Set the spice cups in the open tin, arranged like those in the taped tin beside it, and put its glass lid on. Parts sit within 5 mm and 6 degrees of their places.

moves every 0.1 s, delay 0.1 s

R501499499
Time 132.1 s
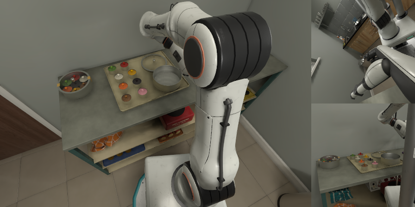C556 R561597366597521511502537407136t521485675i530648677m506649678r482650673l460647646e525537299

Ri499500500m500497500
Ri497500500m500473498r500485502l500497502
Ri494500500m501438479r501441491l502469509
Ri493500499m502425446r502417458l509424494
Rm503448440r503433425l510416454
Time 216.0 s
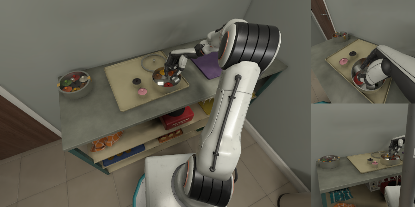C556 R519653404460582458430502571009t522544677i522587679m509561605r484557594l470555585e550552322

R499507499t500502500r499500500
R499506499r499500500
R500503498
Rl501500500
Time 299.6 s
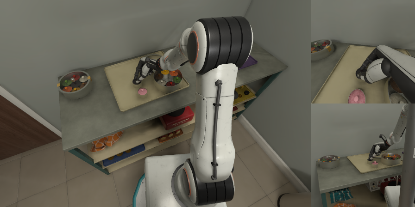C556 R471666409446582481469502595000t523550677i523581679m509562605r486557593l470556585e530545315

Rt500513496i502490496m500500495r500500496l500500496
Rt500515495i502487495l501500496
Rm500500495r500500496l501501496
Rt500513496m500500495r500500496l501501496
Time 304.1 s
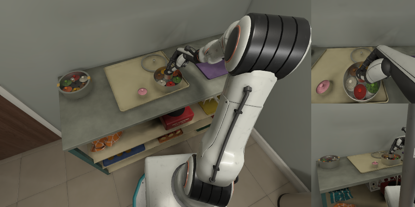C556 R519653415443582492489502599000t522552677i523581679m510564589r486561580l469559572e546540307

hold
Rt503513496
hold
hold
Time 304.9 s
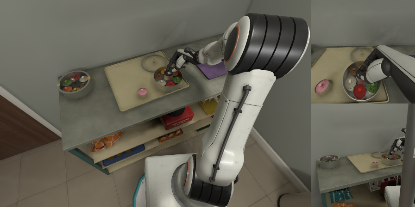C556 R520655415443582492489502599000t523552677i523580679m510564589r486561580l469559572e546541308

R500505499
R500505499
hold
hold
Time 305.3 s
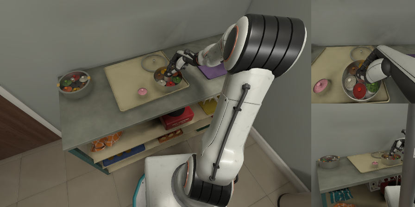C556 R520657415443582492489502599000t523552677i523580679m510564589r486561580l469559572e546542309

hold
R500504499
R500510499
R500514499
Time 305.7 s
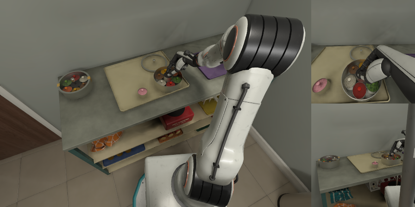C556 R520659415443582492489502599000t523552677i523580679m510564589r486561580l469559572e546542310

R500513499
R500510499
R500507499
hold
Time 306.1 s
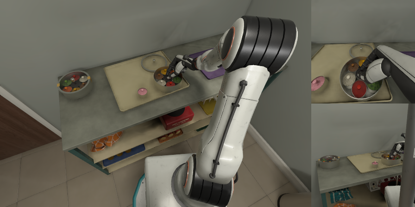C556 R519665415443582492489502599000t523552677i523580679m510564589r486561580l469559572e547544313

hold
R500500499t501510497i501490497
Rt500503499i500497499
Rt500499500i500501500
Rt500499500i500502500
Rt500499500i500502500
Rt500498500i500503500
Rt500496500i499504500
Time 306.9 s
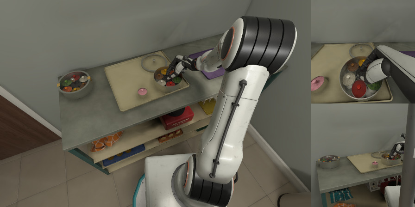C556 R519665415443582492489502599002t523550677i523582678m510564589r486561580l469559572e547544313

Ri499504500
Rt500496500i499504500
hold
R500498499i500503501
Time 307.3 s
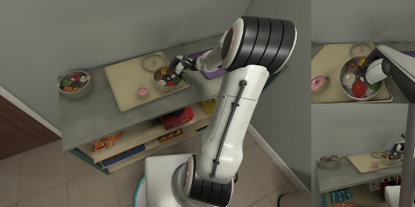C556 R519665415443582492489502599007t524546677i523584678m510564589r486561580l469559572e547544313

R500487499t498500500i499503501m499498516r500496514l501497512
R500474502t498502500i499500500r500496513
R499467513500502502500m499500511l501498508
R497468527500504504500t499500500i500500499m500500503r500500503l501500502
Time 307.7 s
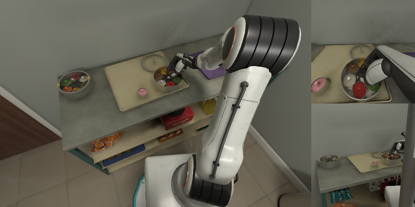C556 R519660416443582492489502599008t522545677i522587679m509561602r486557591l469556582e546543310

R495479540500506506500m500500502l501500501
R493491548500507508500i500501500
R493500550500508509500
R494500549501509509500
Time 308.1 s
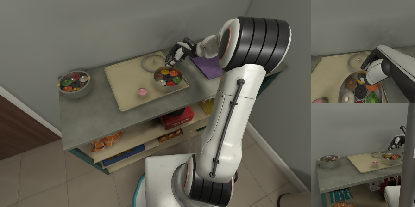C556 R517651432436577496496502600007t521546677i522587678m509562606r486557594l470556584e546546317

R495500540501508507500
R496499531501505504500
R497499518501503502500
hold
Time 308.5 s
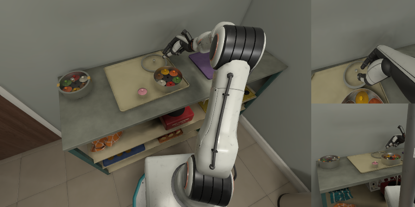C556 R514651452428570502505503600008t521545677i522587678m509562606r486557594l470556584e547557328

hold
hold
R494506505501501500500
R487512511
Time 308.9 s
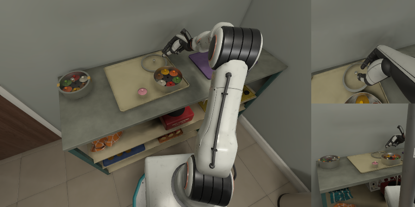C556 R514651453428569503507502600008t521545677i522587678m509562606r486557594l470556584e546557329

R481518515
R479520516
R482520511
R486517506
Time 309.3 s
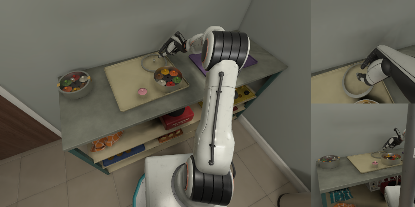C556 R507658459428569503507502600008t521545677i522587678m509562606r486557594l470556584e544563334

R493509502
hold
hold
R500499499
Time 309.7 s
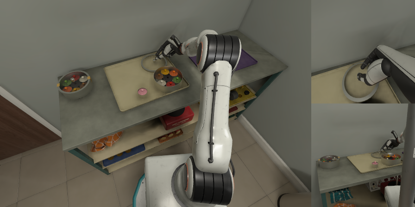C556 R503663460428569504507502600008t521545677i522587678m509562606r486557594l470556584e543566336

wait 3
R500499499
hold
hold
R493503499
R487508499
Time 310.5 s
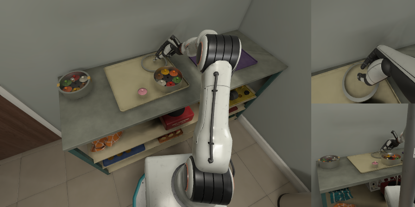C556 R503663460428569504507502600008t521545677i522587678m509562606r486557594l470556584e543566336

R486513499
R491516500
R496515500
R499512499
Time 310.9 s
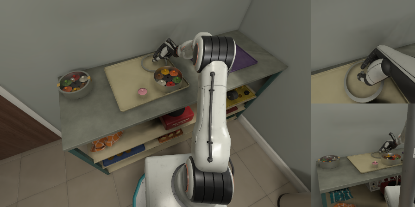C556 R498670461428569504507502600008t521545677i522587678m509562606r486557594l470556584e540569339

R500505499
hold
hold
Rt500503500i500498500
Rt500505500i500496500
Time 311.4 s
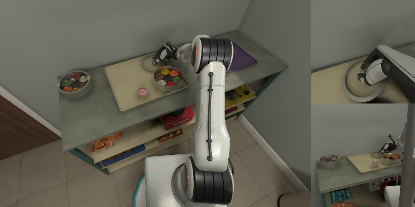C556 R497672461428569504507502600008t521546677i522587678m509562606r486557594l470556584e540570340

Rt500505500i500496500
Rt500501500i500499500
Rt500505498i500496498m500500498r500500499l500500499
Rt501509497i501493497m500500495r500500496l500500496
Rt501511497i502491497l501500496
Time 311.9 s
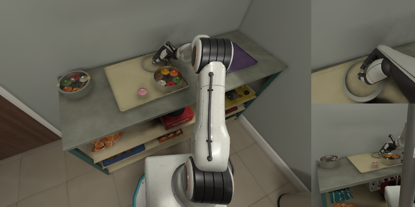C556 R497672460428569504507502600003t521549677i522584678m509562604r486557592l470556583e540570339

Rt501510497m500500495r500500496l501501496
Rm500500495r500500496l501501496
Rr500500496
Rm500500496r500501496l500501497
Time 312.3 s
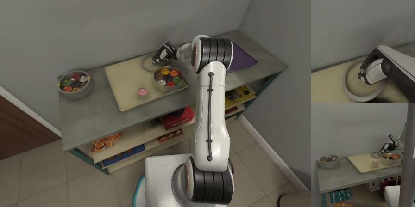C556 R497672460428569504507502600003t522549676i523584678m509562597r486557586l470557578e540570339

Rm500500496r500501496l500501497
hold
Rm500500496r499501496l500501497
R501498499
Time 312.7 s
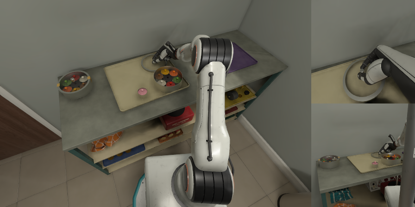C556 R497672460428569504507502600003t522550676i523585678m509562593r486558582l470558574e540570339

Rt501508498m500501497r499502498l500501498
hold
Rm500501498r500502499
hold
R500493499
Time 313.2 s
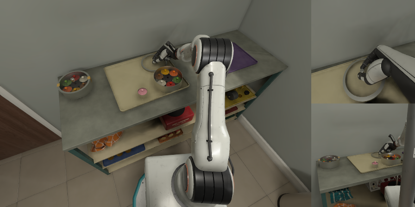C556 R498672460428569504507502600004t521549676i523584678m509564589r486560580l469559572e540570339

R500484499
R501472499
R501462499
R502455496
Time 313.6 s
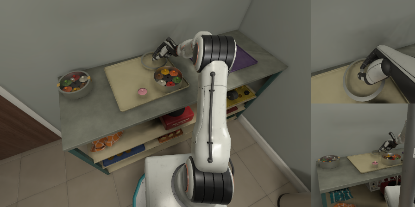C556 R498664460428569504508502600004t521549676i523584678m509564589r486560580l469559572e540567337

R504452491500500500500
R510461480500501500500
R516478466
R521493457500501500500
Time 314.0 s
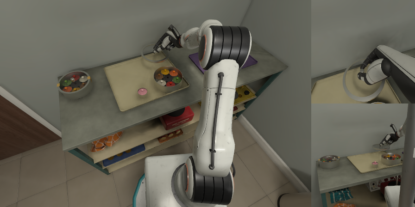C556 R501646455428569506509501600004t521549676i523584678m509564589r486560580l469559572e540556328

R522499453499502501500
R523500451499502501500
R522501452499501500500
R522505454499501500500
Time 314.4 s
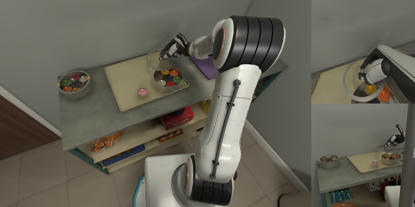C556 R511645432428569509514501599004t521549676i523584678m509564589r486560580l469559572e543542310

R520510457
R517514463499500500500
R514515471
R508512482t502509498
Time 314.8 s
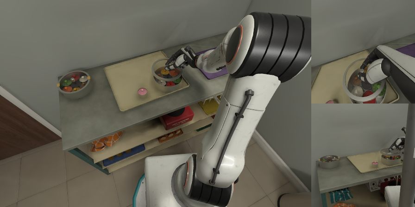C556 R519651417429569511516501599004t521549676i523584678m509564589r486560580l469559572e545538303

R503505492
R501501498
hold
hold
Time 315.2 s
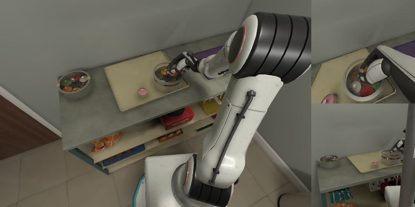C556 R520652415428569510515502599004t522549677i523585678m509564589r486560580l469559572e546538303

hold
hold
R500500499
hold
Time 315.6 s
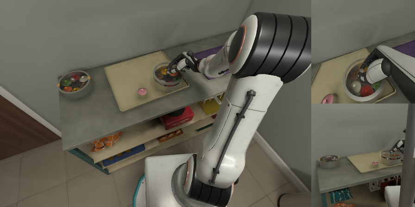C556 R520652415428569510515502599004t522549677i523585678m509564589r486560580l469559572e546538303

hold
hold
R500503499
R500508498
R500511498
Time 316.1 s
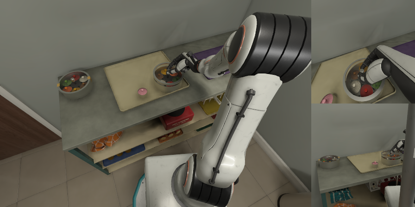C556 R519655415429569509515502599004t522549677i523585678m509564589r486560580l469559572e546539304

R500510499
R500509499
R500507499
R500504499
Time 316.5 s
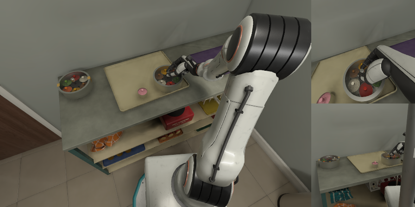C556 R519659415428569510515502599003t522549677i523585678m509564589r486560580l469559572e547540307

hold
hold
R500499499500500500500
hold
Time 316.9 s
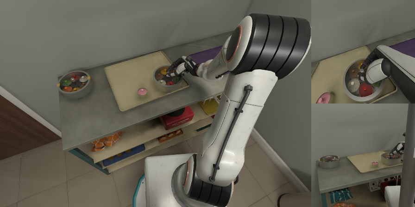C556 R519659415428569510515502599004t523549677i523584678m509564589r486560580l469559572e547541307

hold
hold
R500499499
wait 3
Rt501506498i500494498
Rt500502500i500498500
Rt500499500i500501500
Rt500499500i500501500
Rt500498500i500502500r501500500l499500500
Rt500498500i500502500
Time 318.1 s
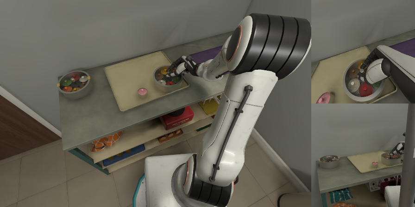C556 R519659415428569510515502599008t522546677i523587678m509564589r487560580l468559572e547541307

Rt500497500i500503500
Rt500496500i499502500m500500503r499498503l501500502
Rm500498510r499497509l502497507
Rt499498500i499501500m500500508l501498505
R500497499m500500504r500499504l502497505
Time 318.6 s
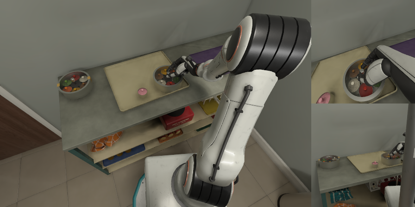C556 R519659415428569510515502599012t522543677i522590678m509562597r486557587l469556578e547541307

R500488498m500498506r500500503l501498504
R501478495t500497500i500503500r500500503
R504469489t500492500i499508500m499499505r500500503l500500503
R507463483t500487500i499513500m499501503r500500503
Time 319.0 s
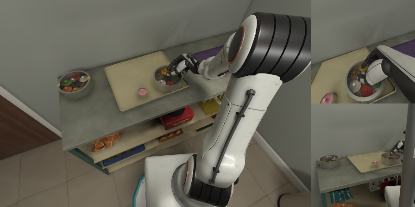C556 R520652413428569510515502599014t521541677i522592678m509560602r486557591l470554582e546539304

R509465475t500484500i499516500r500500503l500501502
R510469470t500483500i500517500m500501502l500501502
R512472467t500483500i500517500
R512474466t500483500i500517500
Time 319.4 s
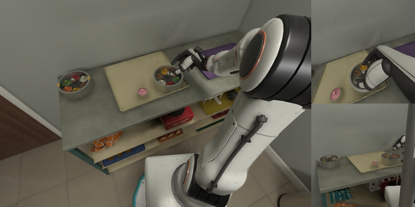C556 R524638403429569511516501599045t521521677i521613678m509561605r486557594l469556584e543532287

R512475465499499500500t500482500i500517500
R511477468t500482500i500516500
R509481474t500483500i500511501
R507486481t500484498i500515498
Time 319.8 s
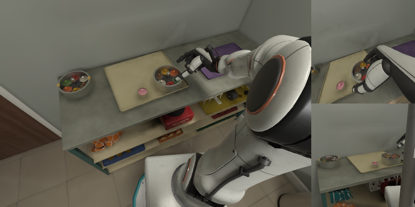C556 R529626388429569511516501599084t521494677i521638679m509562606r486557594l469556585e537529268

R504493491
hold
hold
hold
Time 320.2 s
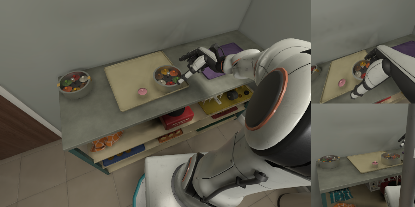C556 R530624386428569510516502599099t521485675i521648676m509562606r486557594l469556585e536529266

R500500499
hold
hold
hold
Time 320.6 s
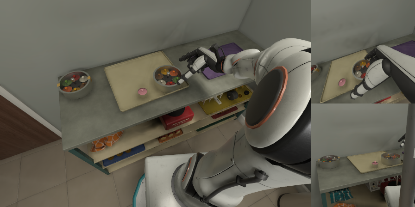C556 R530624386428569510515502599099t521484675i521648676m509562606r486557594l469556585e536529266

hold
hold
hold
hold
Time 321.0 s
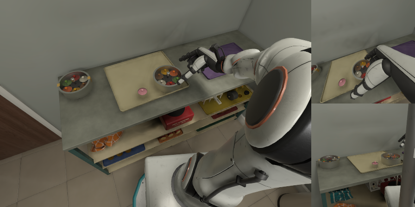C556 R530624386428569510515502599099t521484675i521648676m509562606r486557594l469556585e536529266

done
